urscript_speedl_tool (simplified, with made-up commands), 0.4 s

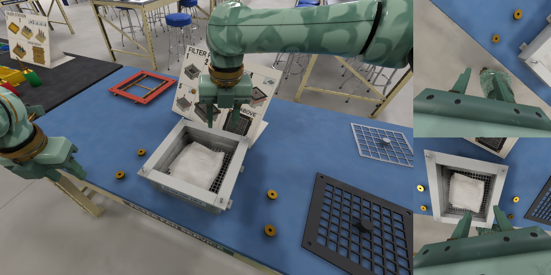R 40 309 353, 1 100 0, 100 -1 -1, 49. L -327 372 234, -1 99 13, 100 0 7, 49. Base. Head 0 46. Camera 551, 0 72 69, 100 0 0

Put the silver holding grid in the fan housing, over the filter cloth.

right: speedl(in_tool([0.000, 0.000, 0.000, 0.00, 0.00, 0.00]), a=5)
right: rq_move(140)
left: speedl(in_tool([0.000, 0.000, 0.000, 0.00, 0.00, 0.00]), a=5)
left: rq_move(141)
set_base([-0.003, -0.251, 0.351])
set_head([0.00, 0.00])
